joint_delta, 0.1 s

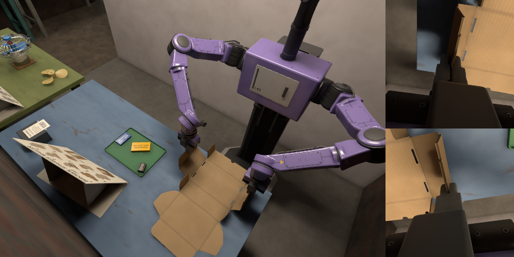R joints 115 36 46 102 -55 -70 72, 501 -185 122, 1 0 -100, 1 -100 0, 2. L joints 108 36 56 101 -58 -77 81, 499 156 122, 0 1 -100, 1 -100 -1, 6. Torso joints 773. Base. Camera 983 193 1017, -51 -38 -77, -62 79 2

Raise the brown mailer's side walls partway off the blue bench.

R507469519495526489525498 L507464514488527490520494 B500500500
